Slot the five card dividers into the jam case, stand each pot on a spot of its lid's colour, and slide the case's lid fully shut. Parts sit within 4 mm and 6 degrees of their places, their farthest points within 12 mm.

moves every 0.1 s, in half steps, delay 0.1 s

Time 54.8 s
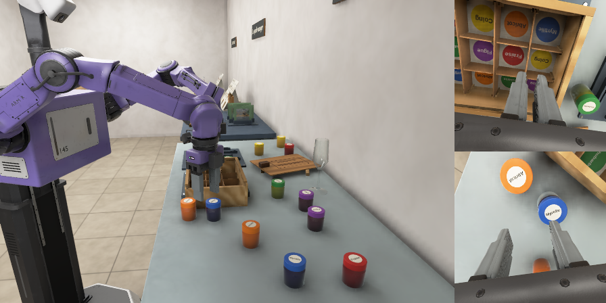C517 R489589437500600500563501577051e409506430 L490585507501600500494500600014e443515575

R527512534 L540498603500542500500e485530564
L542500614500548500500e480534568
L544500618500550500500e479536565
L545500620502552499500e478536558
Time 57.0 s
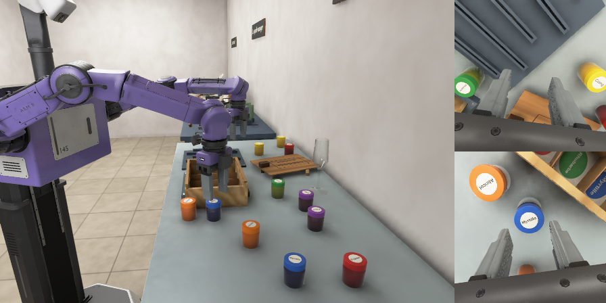C517 R493593443500600500563500577051e413514434 L513584570501600500576499565051e434531599

R501536497
R499532498
R499522498
hold
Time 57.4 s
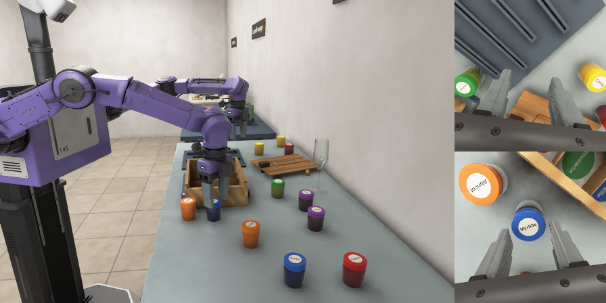C517 R493598443500600500563500577051e414516434 L513584570501600500576499565051e434531599

L500500500
R500500500502500499490
hold
hold
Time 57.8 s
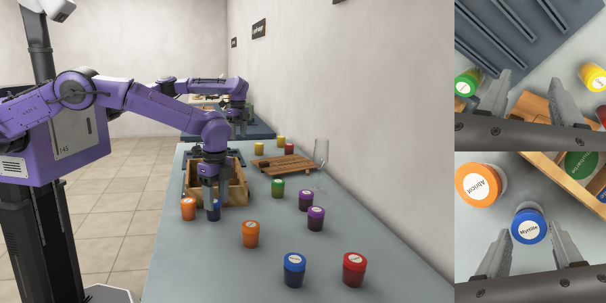C517 R493599443500600500563500577043e415516434 L513585570501600500576499565051e434531599

hold
hold
hold
Re502504488
R498500501e502506469
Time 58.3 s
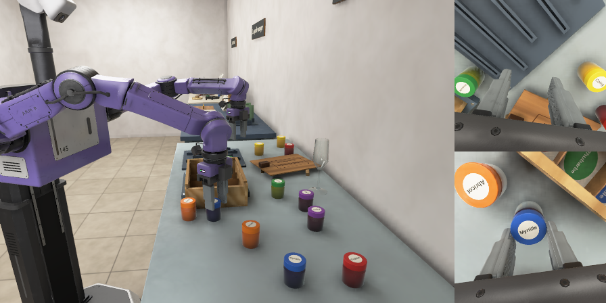C517 R493599443500600500563499577043e415516434 L513585570501600500576499565051e434531599

Re504512451
Re504518442
Re506524439
Re506530439
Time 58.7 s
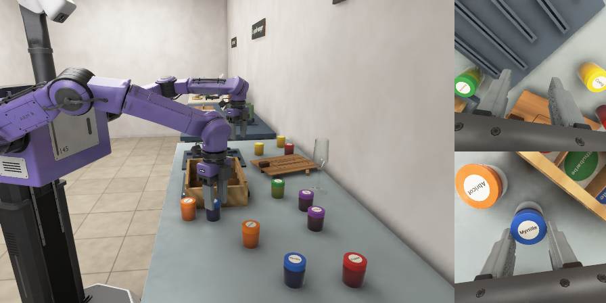C517 R493599443500600500563500577043e415518426 L513585570501600500576499565051e434532599

Re506538439
R502500499500502500500e504544446
Re504548451
Re503552455
